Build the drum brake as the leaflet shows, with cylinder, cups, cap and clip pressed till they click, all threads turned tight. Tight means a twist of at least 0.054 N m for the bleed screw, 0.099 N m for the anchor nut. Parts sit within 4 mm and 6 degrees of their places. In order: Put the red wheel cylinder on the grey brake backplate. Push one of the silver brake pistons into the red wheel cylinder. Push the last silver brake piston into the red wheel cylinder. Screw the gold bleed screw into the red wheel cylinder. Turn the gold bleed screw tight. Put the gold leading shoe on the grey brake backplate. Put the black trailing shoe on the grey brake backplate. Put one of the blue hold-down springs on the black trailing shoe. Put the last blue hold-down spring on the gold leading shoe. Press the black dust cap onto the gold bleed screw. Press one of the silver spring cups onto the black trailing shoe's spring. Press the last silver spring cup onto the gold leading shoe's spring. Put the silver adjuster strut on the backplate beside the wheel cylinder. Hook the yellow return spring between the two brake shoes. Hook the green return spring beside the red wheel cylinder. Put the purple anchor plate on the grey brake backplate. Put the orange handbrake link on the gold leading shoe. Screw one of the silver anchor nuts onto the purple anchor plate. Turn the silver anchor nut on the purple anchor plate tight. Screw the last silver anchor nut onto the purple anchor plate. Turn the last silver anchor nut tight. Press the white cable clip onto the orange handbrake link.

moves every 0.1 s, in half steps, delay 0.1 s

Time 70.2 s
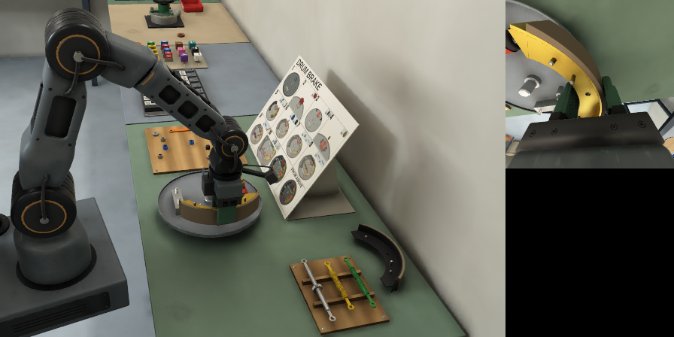C534 R495684469499600499526499404040e433581449

R493522522
R499518504
hold
R500498500
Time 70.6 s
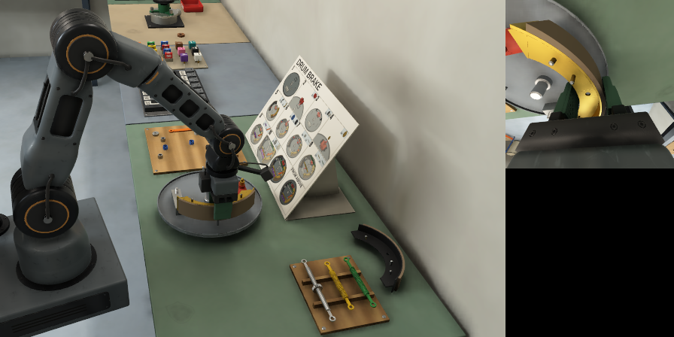C534 R493687476499600499526499404040e435581451

hold
hold
R500504500
R500510500
R498516499
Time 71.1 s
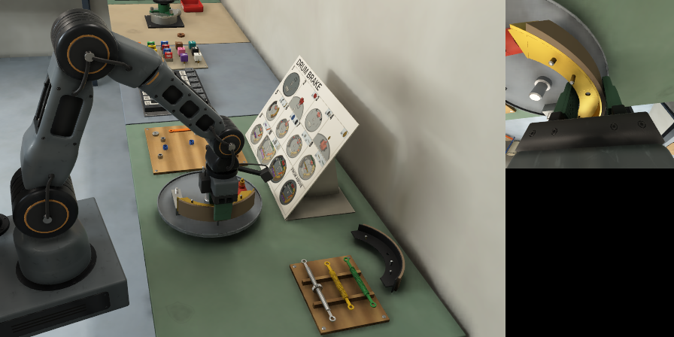C534 R493688476499600499526499404040e436582452

R498518499500502500500
R501526498
R500524500
R500516500
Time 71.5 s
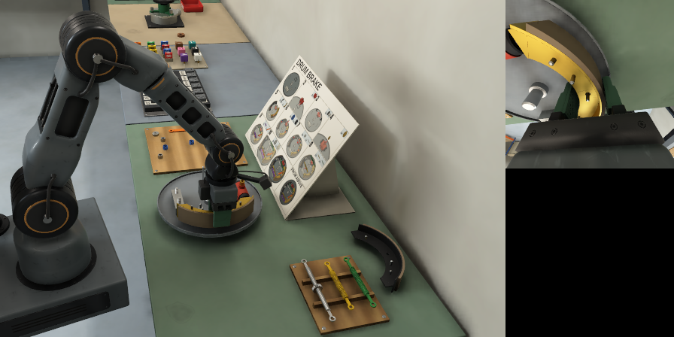C534 R492692476499600499526499403040e438583453

R502508501500498500500
hold
hold
R500502500500500500510
R500502500500500500507
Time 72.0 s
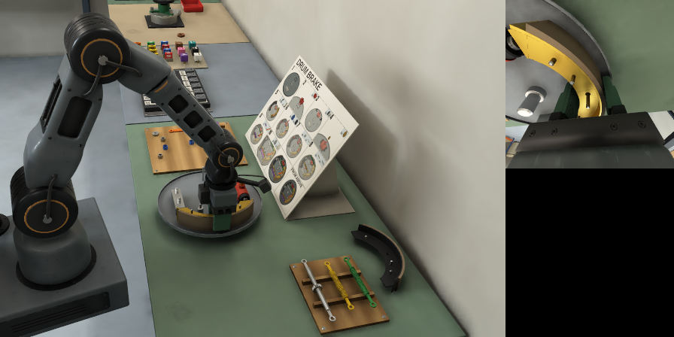C534 R492695476499600499526499404040e440584454

R500500500
hold
R500498500
R500486500
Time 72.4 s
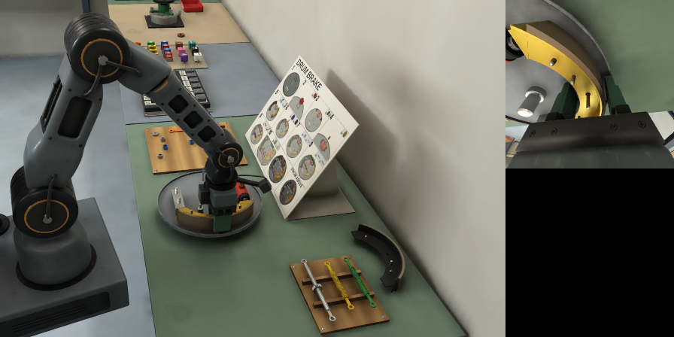C534 R492695476499600499526499403047e440584454

R500470500
R500448500
R500432500
R500442500
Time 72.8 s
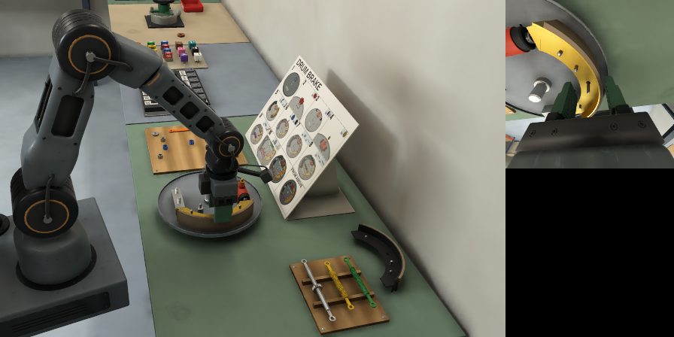C534 R492686476499600499526499404047e436582452

R500462500
R500482500
R500496500
hold
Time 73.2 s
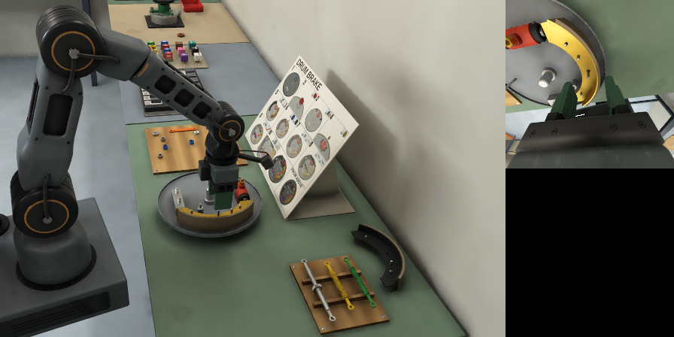C534 R492679476499600499526499404047e431580449

hold
R500498500
R500490500e500492500
R500476500e502476501
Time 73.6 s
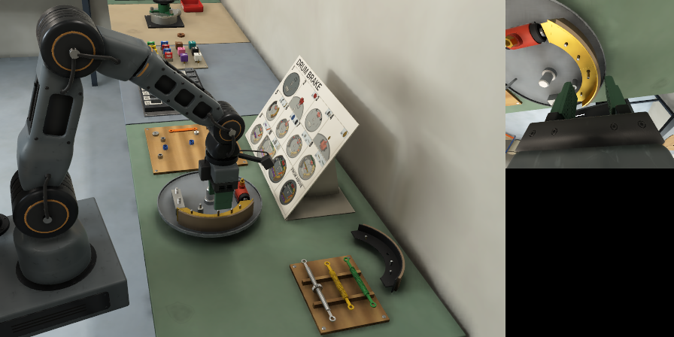C534 R492679476499600499526499404047e431580449

R501462498e502462501
R501452498e498456499
R500448500e497456498
R500452500e498458499
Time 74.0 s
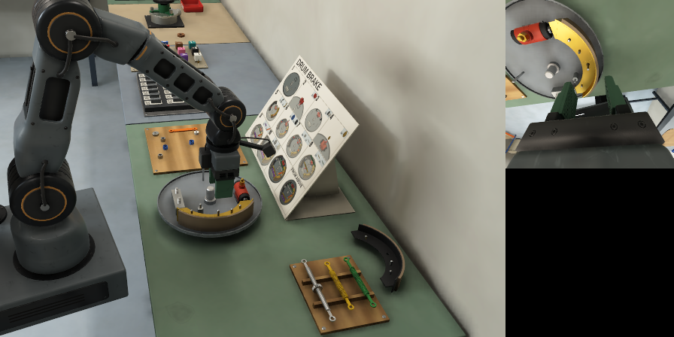C534 R493671476499600499526499404047e430572449

R500458500e500460500
R500462500e502460501
R500462500e502460501
R500468500e506462502
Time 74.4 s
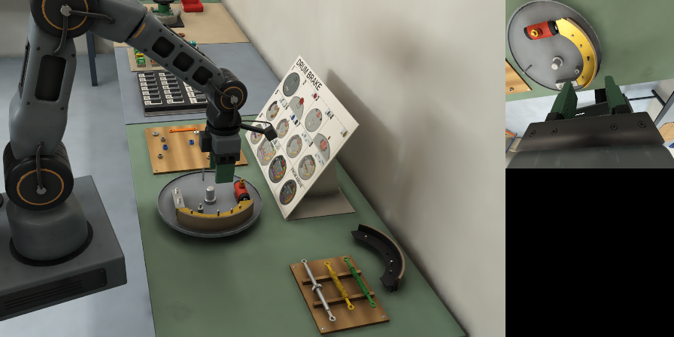C534 R493660476499600499526499404047e430563449

R500482500e508472503
hold
hold
hold
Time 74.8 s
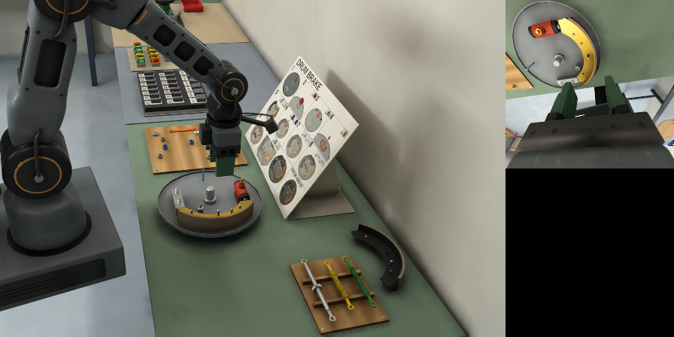C534 R493657476499600499526499404047e431557450

hold
R500498500
B504500500
B516500500
B532500500
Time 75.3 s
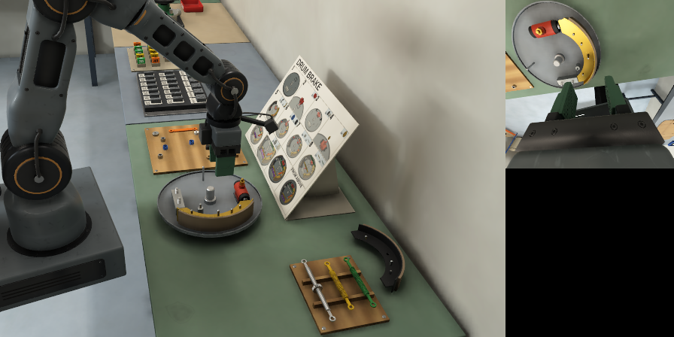C534 R493657476499600499526499404047e431557450

B544500500
B548500501
B543500501
B532500501
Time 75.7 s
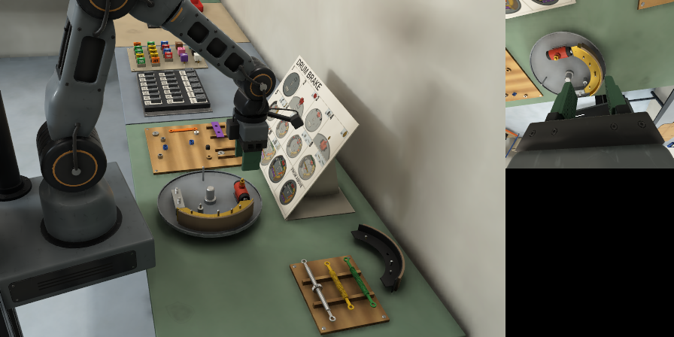C534 R509657484499600499526499403047e447557457

B517500501
hold
hold
hold
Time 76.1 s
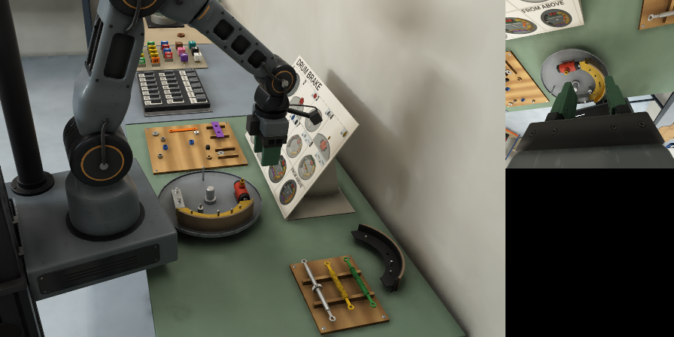C534 R517657488499600499526499404047e455557462

hold
hold
hold
R504484498500502500500
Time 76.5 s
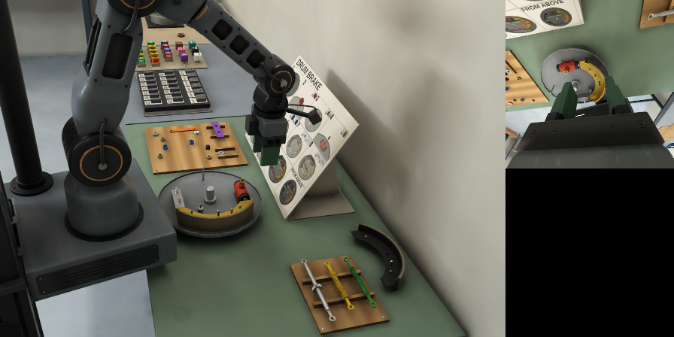C534 R516657488499600499526499404047e455557461

R514470495500508500508
R549480481500530500500
R587502470500552500500
R606520464500562500500
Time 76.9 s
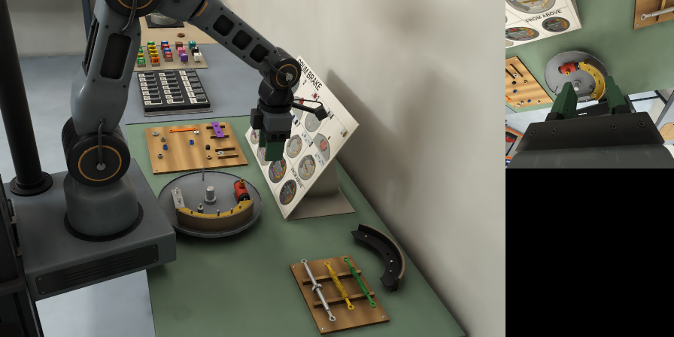C534 R521652486499600499516500401047e456557461

R606528462498566499500
R603532462500564497500
R603536465500564497500
R603540465498564499500
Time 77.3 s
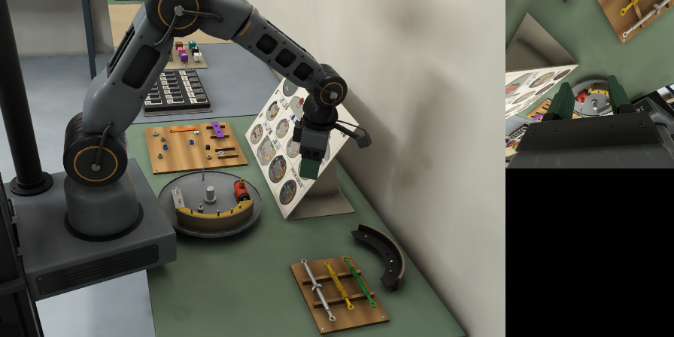C534 R545658478499600500468499405055e475566462

R602544464498562499500
R599548464500560497500
R598552466500560497500
R594560468500558497500
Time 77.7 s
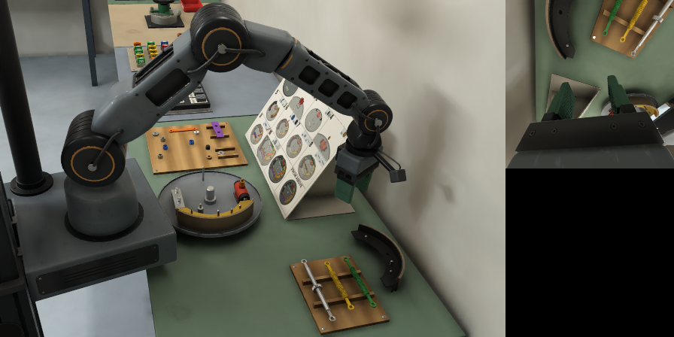C534 R565666471499600500432499427055e493580461

R588568469500554497500
R578578473500546497500
R561584478500536497500
R536572489500522500500
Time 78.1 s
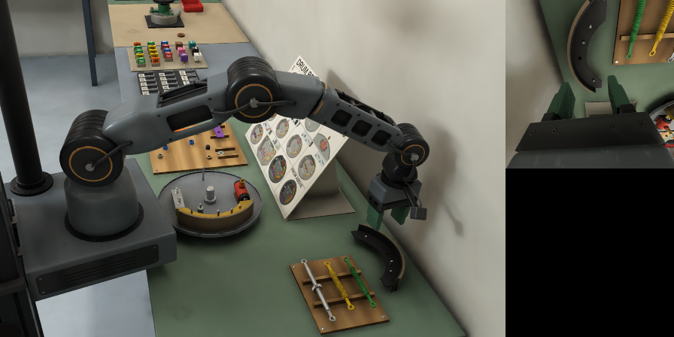C534 R587681463499600500406499465055e508604458

R512550497500508500500
R502524501
R502508501
R502502501
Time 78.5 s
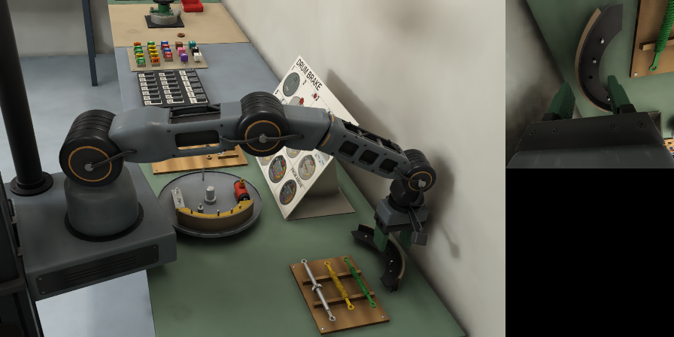C534 R591693462499600500403499475055e512618457

hold
hold
R500512500
R498526499
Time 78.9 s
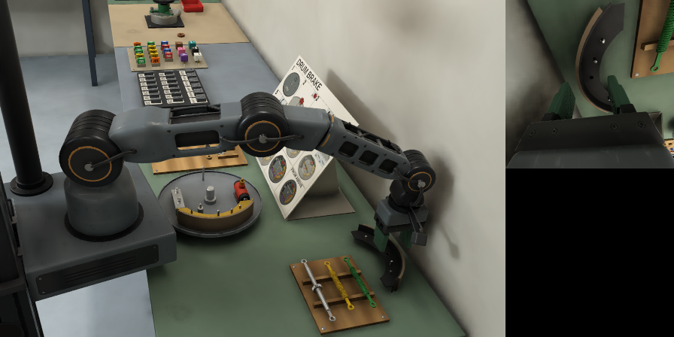C534 R592693462499600500403499475055e512618457

R498536499
R500538500
R500532500
R500522500
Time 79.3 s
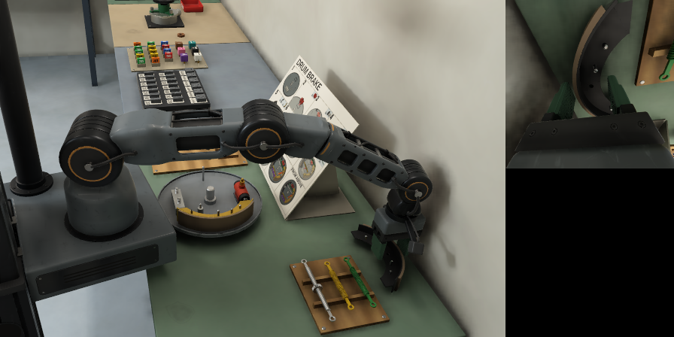C534 R592700462499600500403499475055e512622457

R500510500
hold
hold
R500500500500502500473
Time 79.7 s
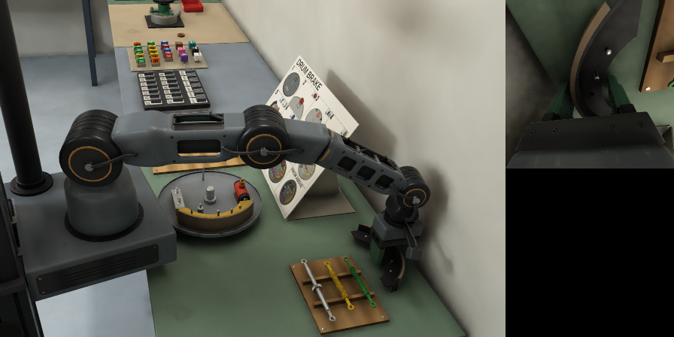C534 R592703462499600500403499475055e513624457

hold
hold
hold
hold
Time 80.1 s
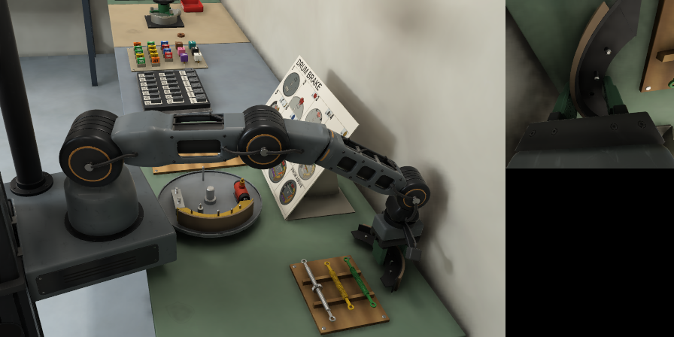C534 R592703462499600500403499475043e513625457

hold
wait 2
R500480500
R497456500500498500500
R491420506501496498500
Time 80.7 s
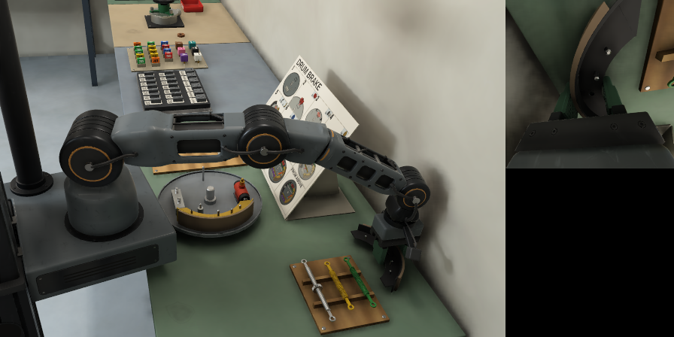C534 R591703462499600500403499475040e513623457

R482394511500492500500
R466388519500486500500
R450396527500480500500
R433408537500472500500
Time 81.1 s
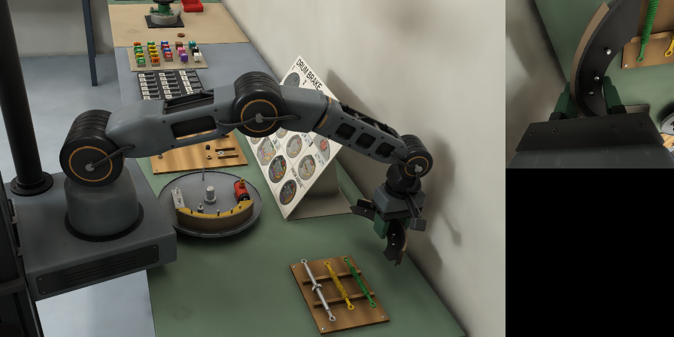C534 R587683464500600500405500469040e508604458

R422420544499468502500
R414434548499464502500
R407446551500462503500
R402458551500460503500
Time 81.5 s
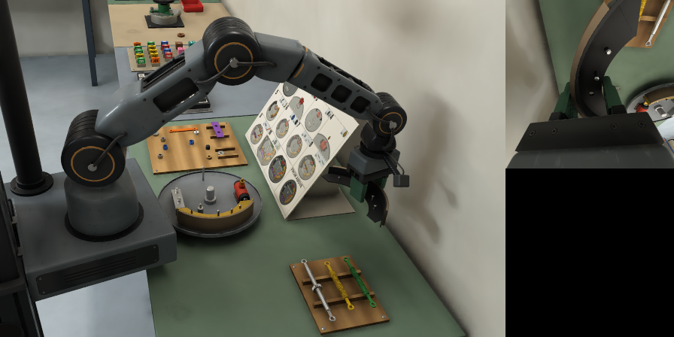C534 R570665473500600500415500447040e494582462

R401466553500460500500
R399474555500460500500
R398480556500458503500
R397488558500456503500
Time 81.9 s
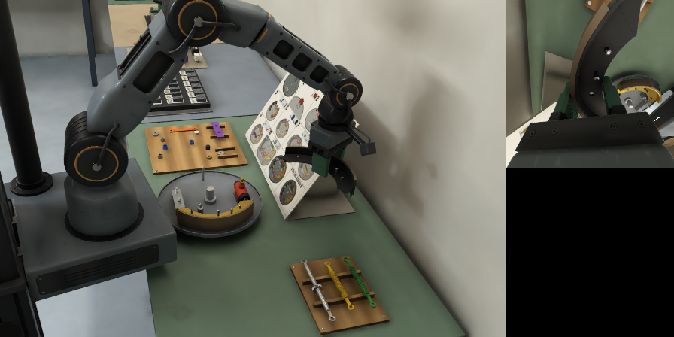C534 R548658485501600500434500424040e477568465

R397494558500456500500
R395500557500458500500
R397506555499458502500
R398514556499458502500
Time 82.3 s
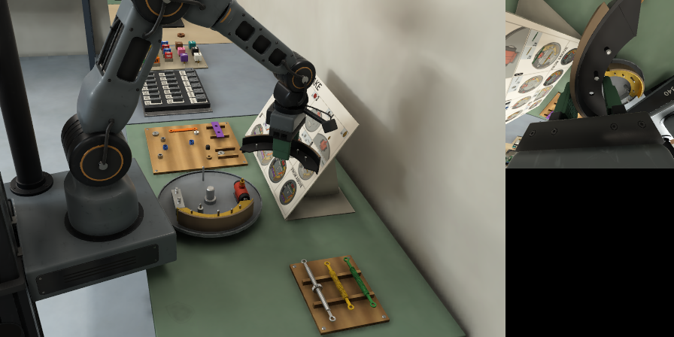C534 R525657497501600499462500407040e463560466

R398520556502458501500
R399526555502458501500
R403534553499460502500
R407546551499462502500
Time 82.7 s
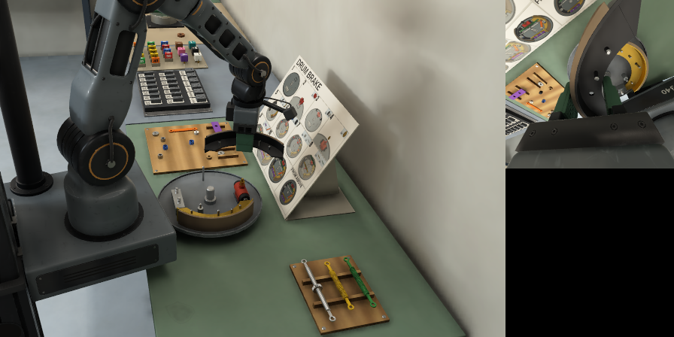C534 R503662509501600499493499400040e453558468

R411556549502464501500
R426572539502470501500
R443582530502476501500
R468570519500486500500
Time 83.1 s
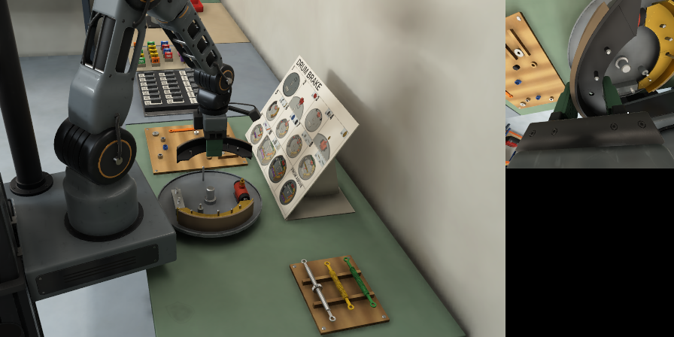C534 R486672518501600499517499402040e452560476

R487548508500494500500
R497524500
hold
R500498500
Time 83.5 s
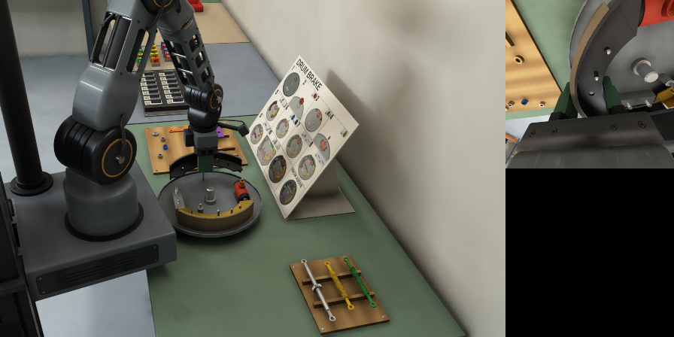C534 R480686521501600499526499403040e456564485

hold
hold
R498504499
R498510499
R498510499
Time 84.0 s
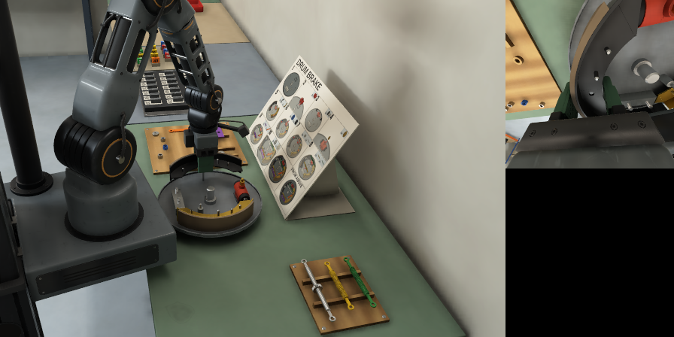C534 R480687521501600499526499403040e456565485

R498508499
R498514499
R499520502
R499520502
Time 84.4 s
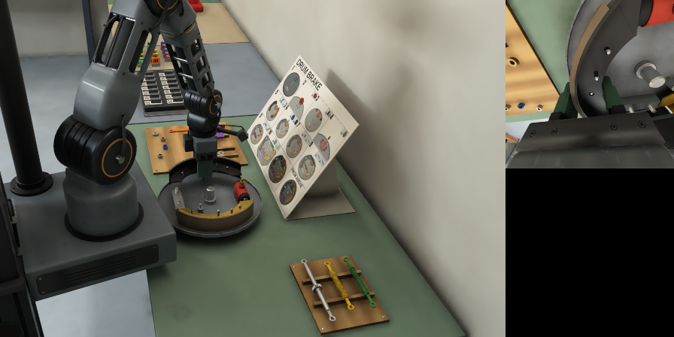C534 R480690520501600499526499403040e458566488

R500516500
R500512500
R500508500
hold
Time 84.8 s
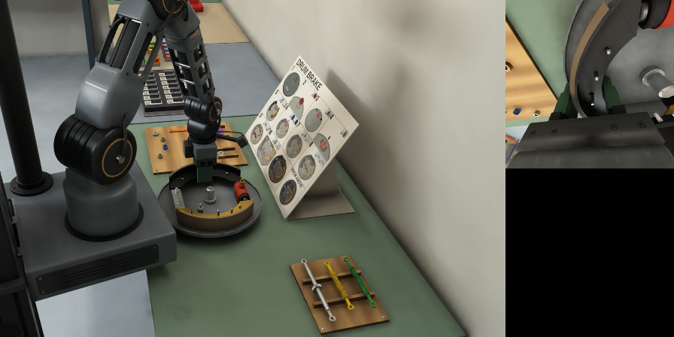C534 R480695521501600499526499403040e460569491

hold
hold
R500500500500500500510
R500500500500500500507
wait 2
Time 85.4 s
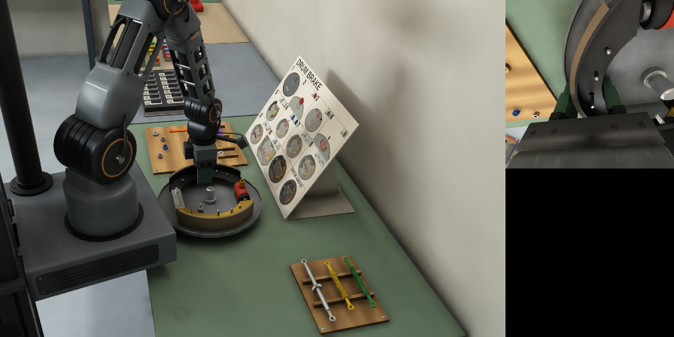C534 R480695521501600499526499403040e460569491

hold
hold
R500490500
R500474500
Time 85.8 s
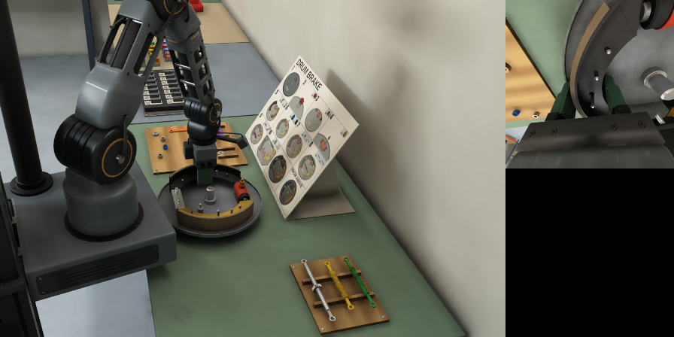C534 R480695521501600499526499403047e460569491

R496448505500494500500
R489422514500484500500
R475416534500464500483
R461428556499440502500
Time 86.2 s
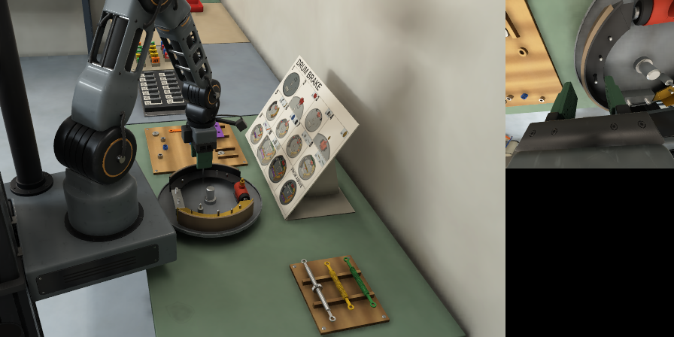C534 R478682523501600500535500406047e454563484

R451454573499426502500
R446480579500420500500
R446502579502418501500
R444518578500416503500
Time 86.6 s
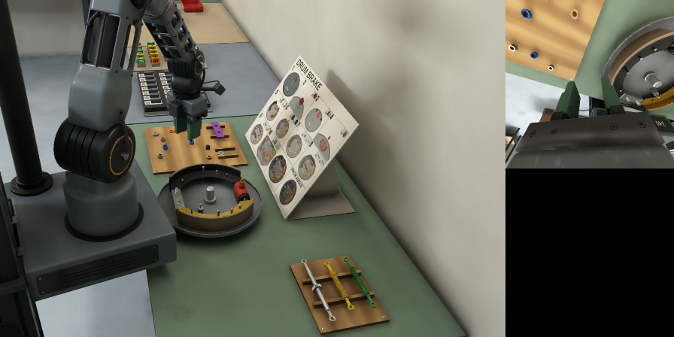C534 R467673539501600500580499440033e447562484

R445534577499418502500
R445548577500418500500
R450562570502426501500
R459576559500438503500
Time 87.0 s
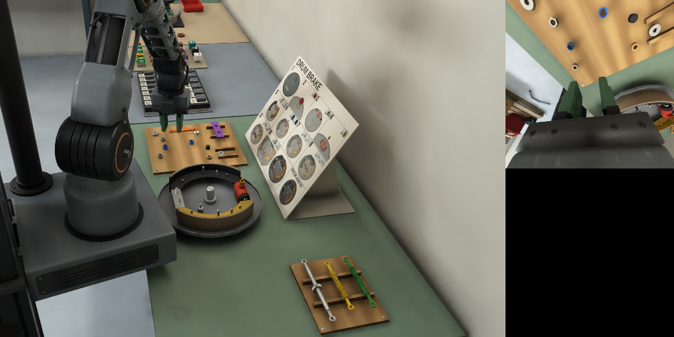C534 R455681556501600499600499499030e444569498

R473574540502458501500
R488558519502480501500
R498536503
R501516498
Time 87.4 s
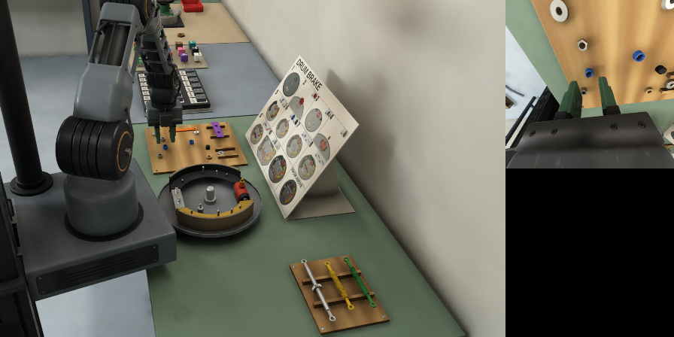C534 R450695563500600499597500526030e443580510

hold
hold
hold
R502516501
R502530501
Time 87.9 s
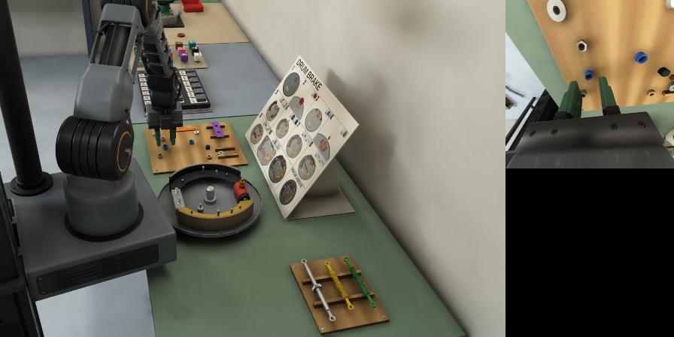C534 R450696563500600500597500525030e443581511

R502532501
R500522500
R500512500
hold
